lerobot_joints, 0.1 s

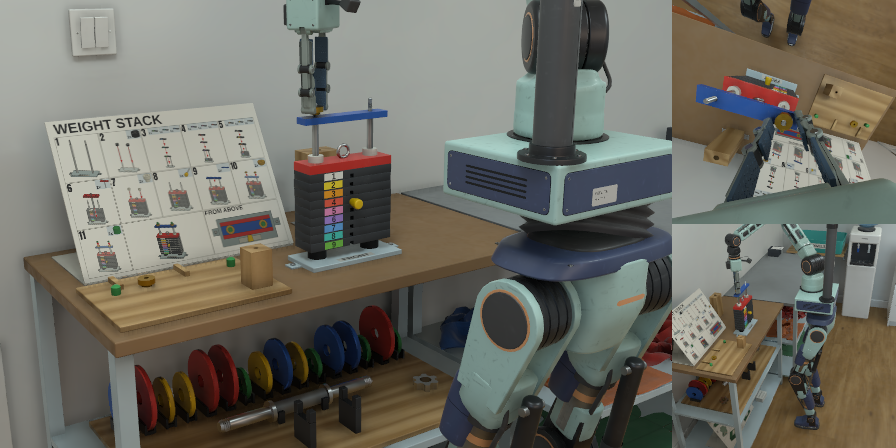R joints 35 44 79 108 -46 70 -151, 445 163 292, 0 0 -100, -52 85 0, 38. Torso joints 430. Base. Camera -852 1012 502, 79 -55 -27, -57 -82 0
{"j1.pos": 34.8, "j2.pos": 43.6, "j3.pos": 79.1, "j4.pos": 107.9, "j5.pos": -46.1, "j6.pos": 69.8, "j7.pos": -151.4, "grip.pos": 28, "t1.pos": 430.3, "forward.pos": 0.0, "left.pos": 0.0, "turn_left.pos": 0.0}

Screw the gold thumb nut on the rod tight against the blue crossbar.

{"j1.pos": 34.6, "j2.pos": 42.8, "j3.pos": 78.4, "j4.pos": 107.9, "j5.pos": -45.2, "j6.pos": 69.2, "j7.pos": -148.0, "grip.pos": 0, "t1.pos": 430.3, "forward.pos": 0.0, "left.pos": 0.0, "turn_left.pos": 0.0}
